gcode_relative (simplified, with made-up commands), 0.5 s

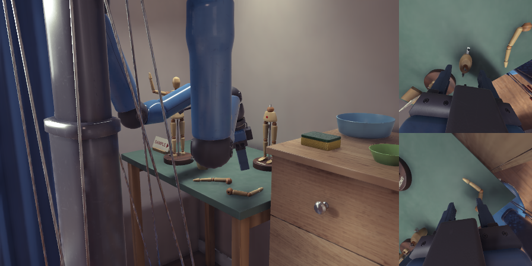R 403 -102 102, 21 -11 -97, -79 -61 -10, 51. L 510 151 107, 0 0 -100, -90 -43 0, 63. Base. Camera -583 -714 474, 76 61 -23, 63 -78 -2

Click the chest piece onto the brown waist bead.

T2 G91 G1 X-1.6 Y2.2 Z-1.5 A0.0 B0.1 C-0.7 S63.4
